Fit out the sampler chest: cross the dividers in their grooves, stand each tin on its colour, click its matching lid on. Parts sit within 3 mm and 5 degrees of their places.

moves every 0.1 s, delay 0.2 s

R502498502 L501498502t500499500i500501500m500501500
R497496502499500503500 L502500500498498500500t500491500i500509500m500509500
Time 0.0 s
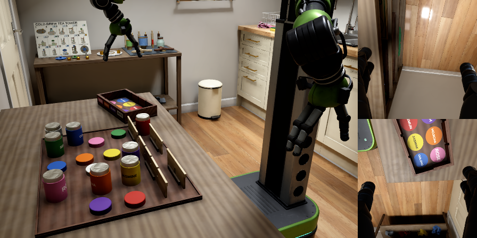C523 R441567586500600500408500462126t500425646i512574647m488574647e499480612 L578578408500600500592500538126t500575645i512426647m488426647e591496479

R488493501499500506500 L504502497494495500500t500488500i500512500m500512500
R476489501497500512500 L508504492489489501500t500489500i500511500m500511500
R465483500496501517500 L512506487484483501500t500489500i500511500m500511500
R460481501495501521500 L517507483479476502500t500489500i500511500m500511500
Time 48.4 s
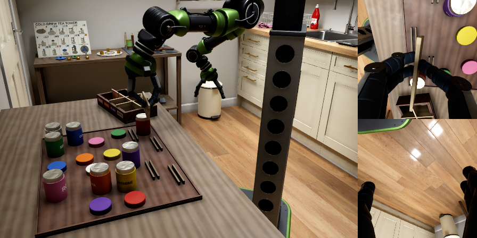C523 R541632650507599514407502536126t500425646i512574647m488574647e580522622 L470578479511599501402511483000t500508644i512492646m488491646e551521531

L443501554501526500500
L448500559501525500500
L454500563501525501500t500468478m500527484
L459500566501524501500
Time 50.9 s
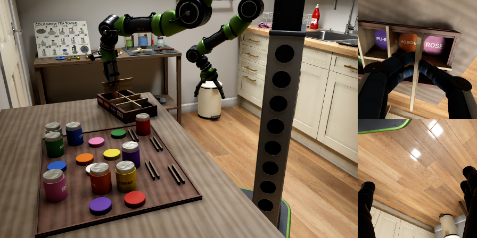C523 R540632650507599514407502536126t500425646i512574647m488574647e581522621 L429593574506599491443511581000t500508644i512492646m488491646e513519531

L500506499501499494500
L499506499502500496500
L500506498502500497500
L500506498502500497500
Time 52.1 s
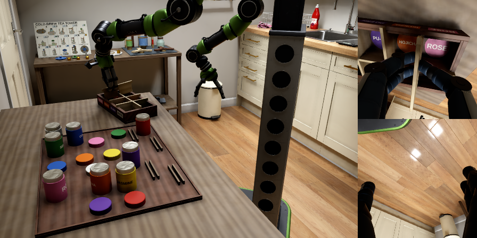C523 R540632650507599514407502536126t500425646i512574647m488574647e581522621 L428598574517598493444515581000t500508644i512492646m488492646e505516533

L503500501497500505500
L504501502496500506500
L503502502496500505500
L502502501
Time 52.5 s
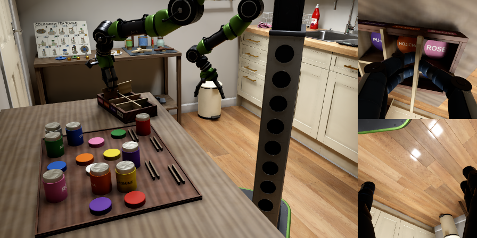C523 R540632650507599514407502536126t500425646i512574647m488574647e581522621 L428598574513599491443515581000t500508644i512492646m488492645e508517532

L502503500
L502504500
L502504500
hold
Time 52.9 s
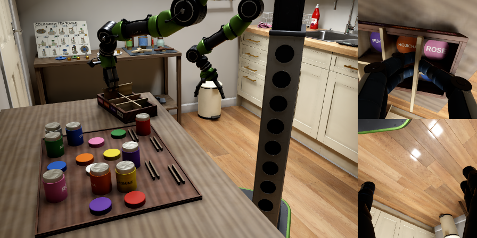C523 R540632650507599514407502536126t500425646i512574647m488574647e581522621 L428599574510599488443515580000t500508644i512492646m488492645e509517533

hold
hold
L501505499500501501500
L501511499
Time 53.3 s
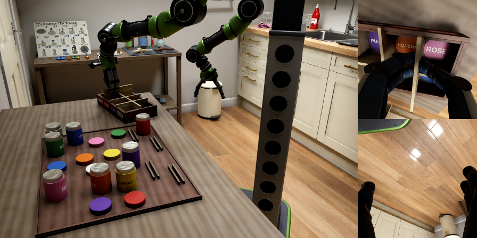C523 R540632650507599514407502536126t500425646i512574647m488574647e581522621 L428600574510599488443515580000t500508644i512492646m488492645e509517533

L501515499
L501515500
L501512500
L501509500
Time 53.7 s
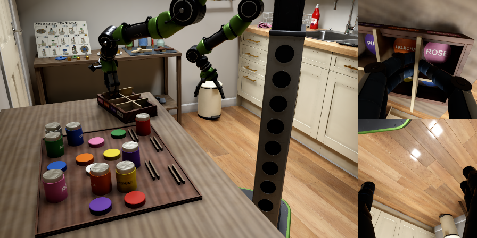C523 R540632650507599514407502536126t500425646i512574647m488574647e581522621 L428605574509599488443515581000t500508644i512492646m488492645e508517533

hold
hold
hold
hold
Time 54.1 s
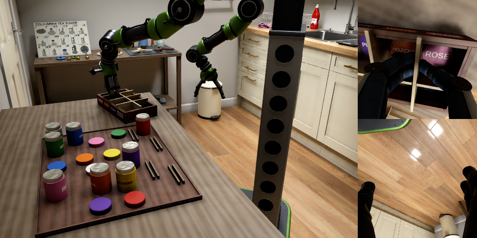C523 R540632650507599514407502536126t500425646i512574647m488574647e581522621 L428607574509599488443515581000t500508644i512492646m488492645e507517534

hold
Lt500483492i500516492m500515492
Lt500501500i500501500m500501500
L501499499t500501500i500499500m500499500
L501496499t500502500i500498500m500498500
L501485499t500503500i500497500m500497500
L502472497500501501500t500508500i500491500m500492500
L508461487500504501500t500519500i500483500m500483500
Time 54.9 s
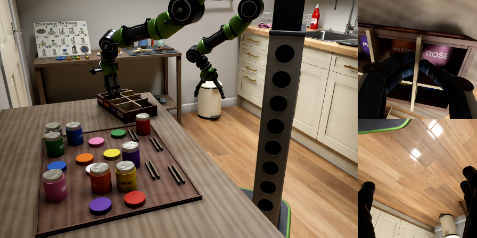C523 R540632650507599514407502536126t500425646i512574647m488574647e581522621 L428606574509599488443515581005t500511644i512489646m488489646e507517534

L517460473501507501500t500522501i500478500m500479501
L527471454502511501500i500483500
L535485440503514501500m500490500
L540495432503515501500
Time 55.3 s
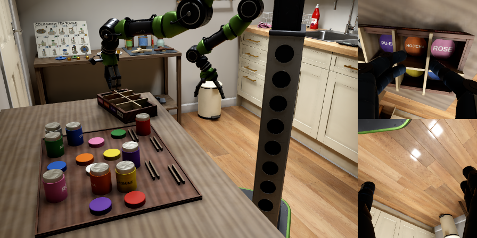C523 R540632650507599514407502536126t500425646i512574647m488574647e581522621 L431594569507599488447513584040t500530645i512472647m488473646e514519530

L541499430503515501500m500498500
L541500429503514501500t500501500
L541500430503512501500
L541500430503509501500
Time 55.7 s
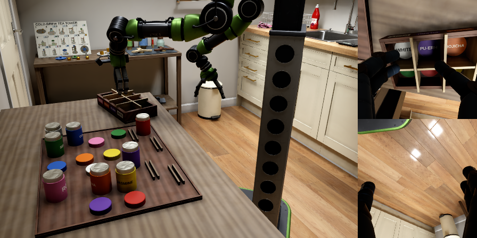C523 R540632649507599514407502536126t500425646i512574647m488574647e581522621 L446592543503600492464509593052t500535645i512466646m488466647e535522521

L541500430503507501500
L540500432503505501500
L538500436502503501500
L531500447502501500500
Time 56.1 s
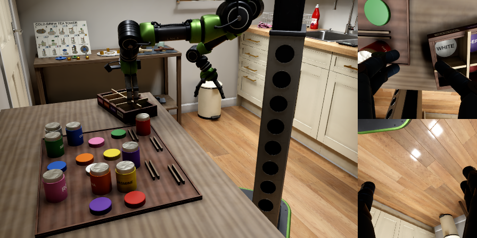C523 R540632649507599514407502536126t500425646i512574647m488574647e580522622 L459592519500600496473504596053t500535645i512466646m488466647e547522523

L524500460
L514500476
hold
hold
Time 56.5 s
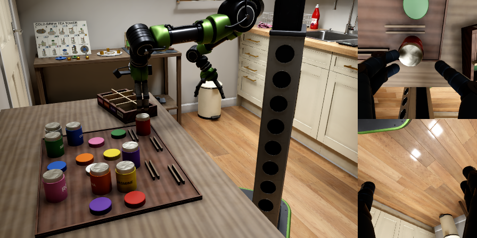C523 R540632649507599514407502536126t500425646i512574647m488574647e580522622 L468592504500600499474501597053t500535645i512466646m488466647e548522526

hold
hold
L500511500
L500522500
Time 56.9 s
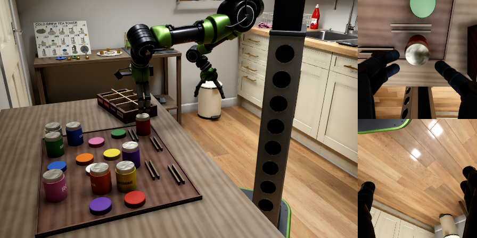C523 R540632649507599514407502536126t500425646i512574647m488574647e580522622 L468592503501600498474502597053t500535645i512466646m488466647e548522526

L500526500
L500522500
L500513500
hold
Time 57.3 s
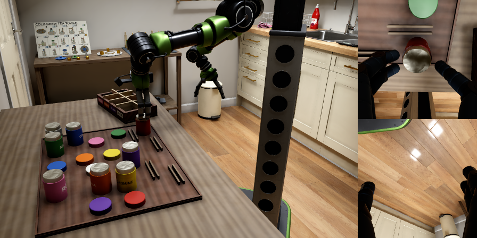C523 R540632649507599514407502536126t500425646i512574647m488574647e580522622 L468599503501600498474502597053t500535645i512466646m488466647e547522526

hold
hold
Lt500496500i500504500m500504500
Lt500493500i500507500m500507500
Lt500490498i500508499m500508499
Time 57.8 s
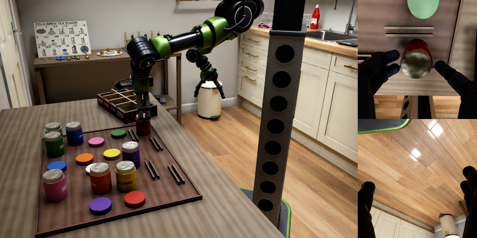C523 R540632649507599514407502536126t500425646i512574647m488574647e580522622 L468601503501600498474502597052t500535645i512466646m488466647e546522525

Lt500498500i500502500m500503500
Li500505500m500500499
Lt500487497i500510498m500511498
Lt500471489i500521493m500522493
Lt500461481i500529489m500531489
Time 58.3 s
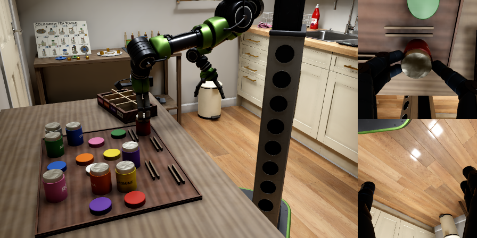C523 R540632649507599514407502536126t500425646i512574647m488574647e580522622 L468601503501600498474502597042t500530645i512472646m488470646e546522525

L501498501t500464482
L501488502t500465483i500529489
L500475505t500466484
L497461516t500467485
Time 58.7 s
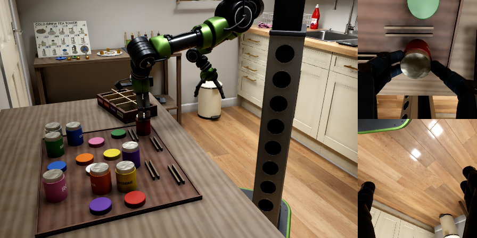C523 R540632649507599514407502536126t500425646i512574647m488574647e580522622 L468601503501600498474502597037t500526644i512473646m488472646e546522526

L494454530500501500500
L490458547499503500500
L488467559499503500500
L486480567499503500500
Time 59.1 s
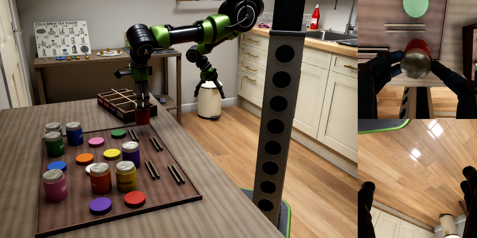C523 R540632649507599514407502536126t500425646i512574647m488574647e580522622 L466588509501600498475502597037t500526644i512473646m488472646e551521526

L484489570
L484495572
L484498572500499500500
L485499570500498500500
